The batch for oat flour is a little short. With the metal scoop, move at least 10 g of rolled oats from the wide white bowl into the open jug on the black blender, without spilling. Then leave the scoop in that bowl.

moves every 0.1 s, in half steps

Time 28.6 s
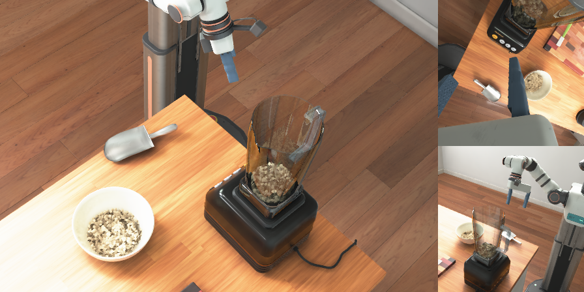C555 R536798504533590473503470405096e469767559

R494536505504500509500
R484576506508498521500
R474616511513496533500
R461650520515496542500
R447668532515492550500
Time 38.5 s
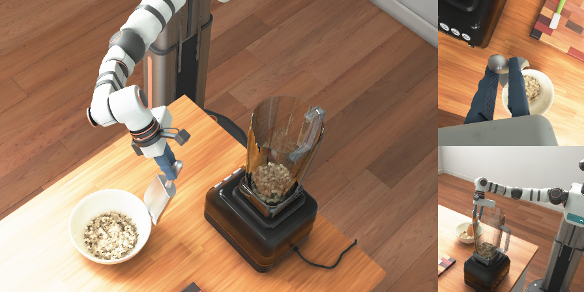C555 R506838464545586475486479403021e475815539

R499496504499500502500
hold
hold
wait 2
R501500504
R494502505
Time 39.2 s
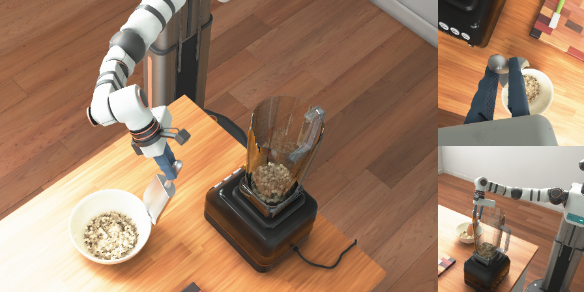C555 R505838464544586475486479403021e475815539

R486506506500504500500
R475508507502506501500
R464510508504508501500
R458510509503510503500
R456506508501510504500
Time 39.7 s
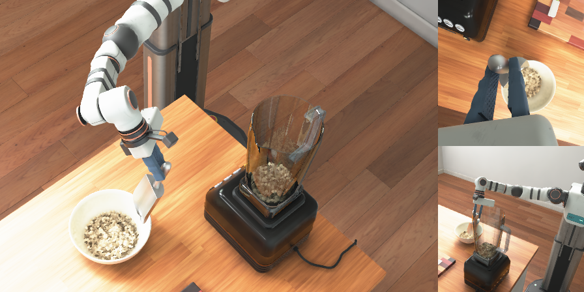C555 R498840464542587474481481404021e470812542

R457498506501512504500
R461492505500512506500e479462515
R470486502500512506500e482454513
R482482497498510506500e494454507
R494480492498508508500
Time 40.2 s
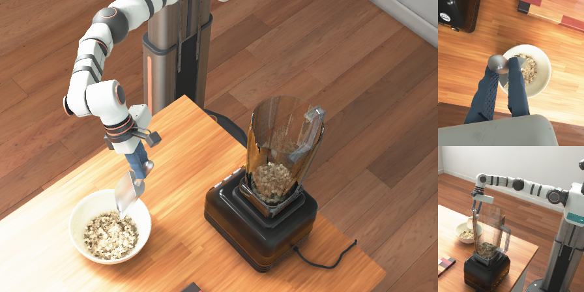C555 R488838464535589470471480406021e465802545

R505482489498508508500
R516484488498506506500
R522488488497504503500
R524492488497502503500
R523496492499502504500
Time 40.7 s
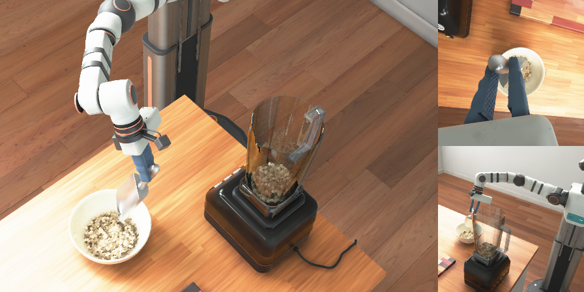C555 R492835459528590467468477408021e470792544

R518498495
R513498500
hold
hold
hold
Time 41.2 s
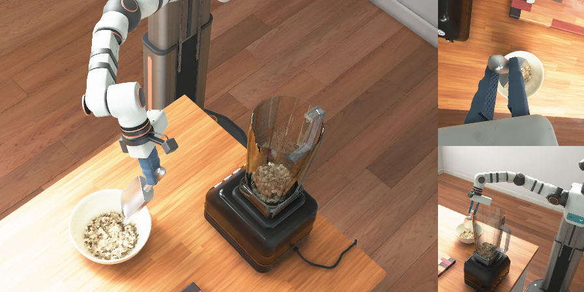C555 R495835458527590467467476408021e472790542

hold
R501508504501500498500
R500522506499502496500
R498544506501504490500
R498560506502504486500
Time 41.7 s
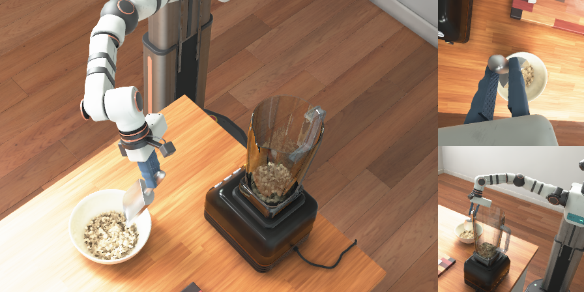C555 R495840458531589467465478409021e470794543

R496568505503506484500
R496564505502506486500
R494554505501506490500
R493542504500506494500
R493534504498506499500
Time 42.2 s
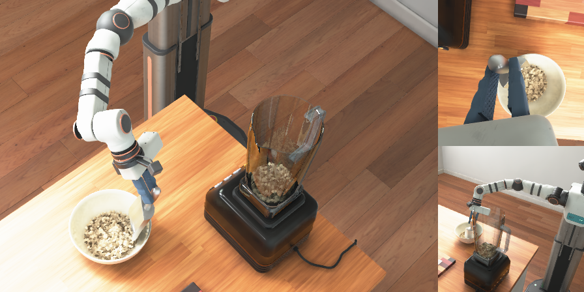C555 R493857458539586466458484411021e468802543

R492530506497506503500
R493524504498506508500
R493522504498504514500
R493520502499504518500
R494518500498506520500
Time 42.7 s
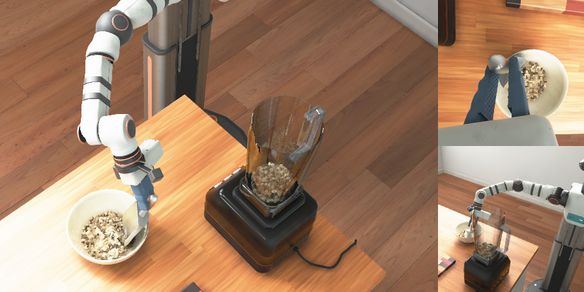C555 R491864457529588462455477413021e468803543

R499520502499506525500
R503520503499504527500
R507520506496502528500
R508522509495500530500
R510526509497498532500
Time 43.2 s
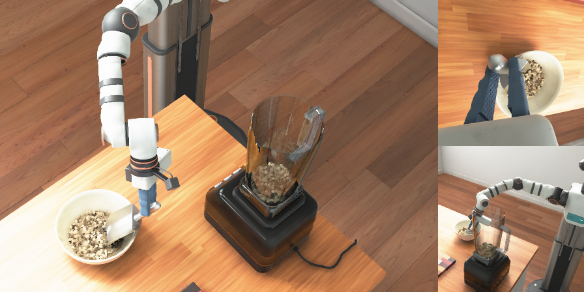C555 R491870457503591458460463416021e473798541

R511530512498498535500
R513532512496496534500
R511532512496494534500
R504526509497492532500
R499518510496492528500
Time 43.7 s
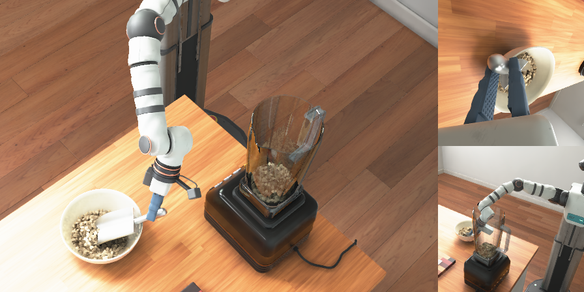C555 R493878459477586455477450416021e487793535

R492510512495490524500
R487502515496488520500
R485494516497484516500
R486492519498480514500
R495496526496478515500
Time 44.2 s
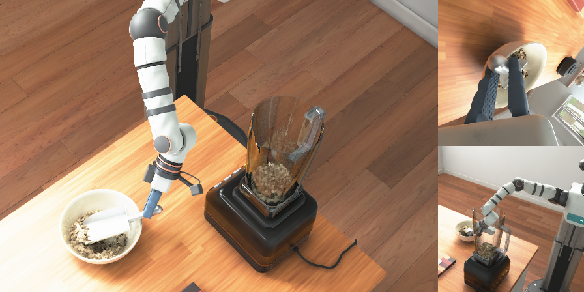C555 R490880462468578447501444417021e487792535

R506498531493476519500
R517502534491474522500
R522504538489474524500
R521500535486478525500
R516492530485482529500
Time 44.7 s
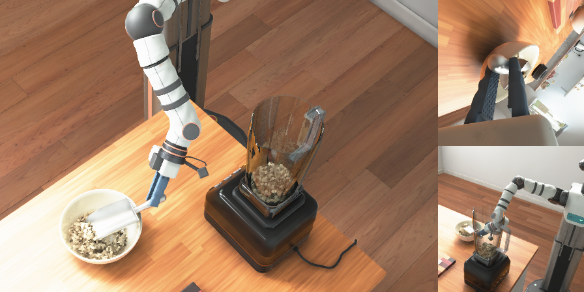C555 R494881470468566432532440427021e487790536

R509482526483486530500
R507474521481488530500
R502468515481490530500
R497462512480492532500
R493460508478494531500
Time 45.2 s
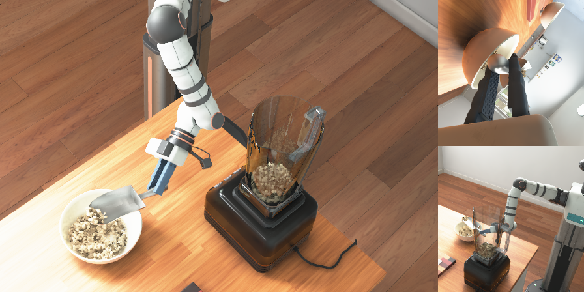C555 R495874475460542418557442442021e499788534

R492458506478494531500
R489458503479496529500
R485458500481496528500
R487468500486496521500
R491480502490498514500
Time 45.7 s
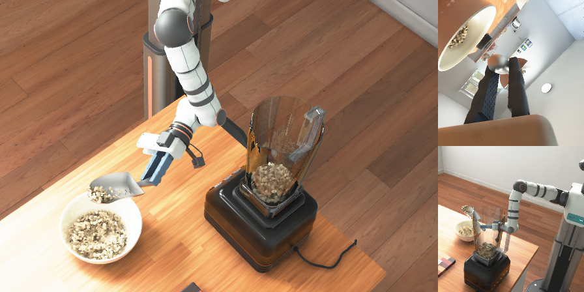C555 R492864475458517411574450455021e502789533

R496488501
hold
hold
R501498504498500501500
hold
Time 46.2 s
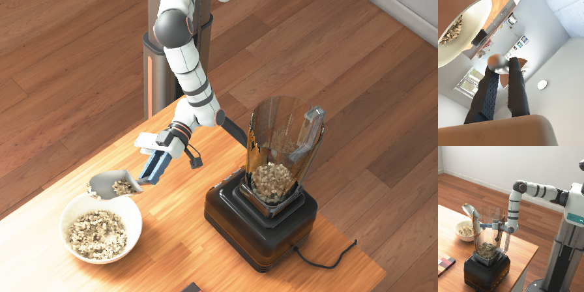C555 R491862475457513411575451457021e502790533

hold
hold
hold
hold
R500498500
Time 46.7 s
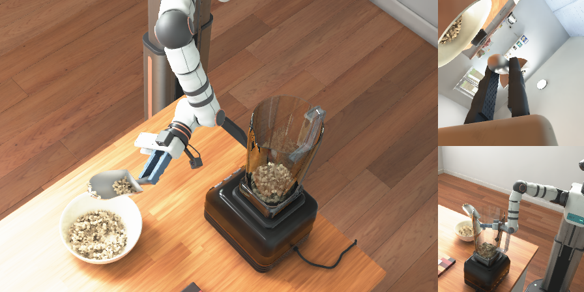C555 R491862475457513411576451457021e502790533

hold
hold
hold
R505500504501502496500
R509502505505506491500
R514508502509508484500
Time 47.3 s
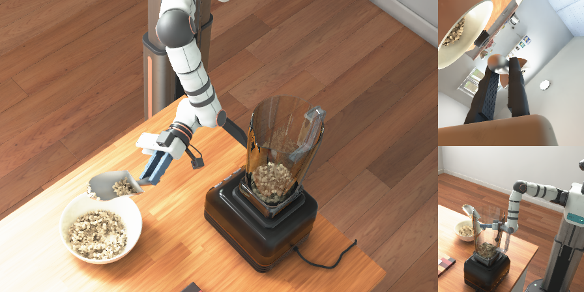C555 R492863475456516412573449454021e504789533

R516512501513510477500
R517512499517512471500
R513512498517514470500
R510512495515514469500
R507510492515512471500
